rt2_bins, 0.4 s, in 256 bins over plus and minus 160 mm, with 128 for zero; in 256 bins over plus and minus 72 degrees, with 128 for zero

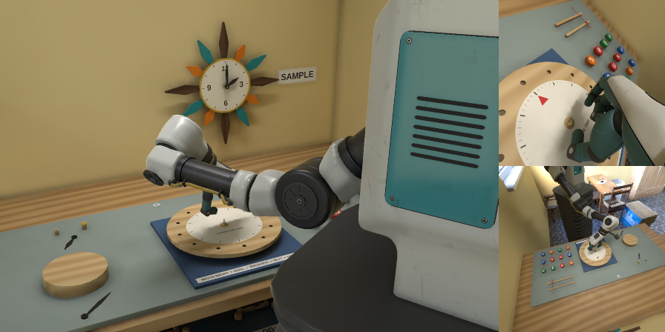R 514 -302 74, -1 0 -100, -35 -94 1, 23, tips 17 21 107, 16 76 108, 6 43 74, -10 40 66, -21 39 59. Base. Camera -109 524 590, 52 -77 -37, -83 -56 0

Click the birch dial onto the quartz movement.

0 128 128 121 128 128 128 206 128 127 128 128 125 128 128 128 128 128 128 128 128 128 128 128 128 128
